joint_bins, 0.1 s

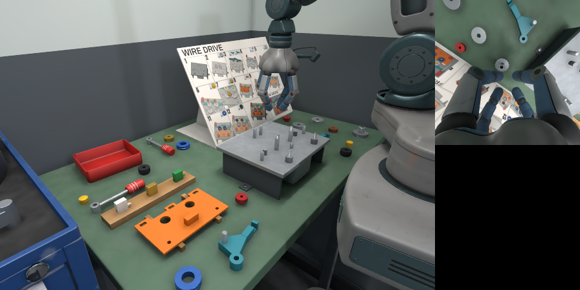R joints 66 -57 7 121 -1 52 -85, 439 -199 109, 0 1 -100, 24 97 1, 32, tips 0 -25 157, 26 0 157, 0 26 157, -26 0 157. Torso joints 573. Base. Camera 133 524 364, 52 -72 -45, -82 -58 -1

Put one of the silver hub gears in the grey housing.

129 130 134 129 127 122 127 28 128 128 128 126 128 128 128 126 128 130 128 128 128 128 128 128
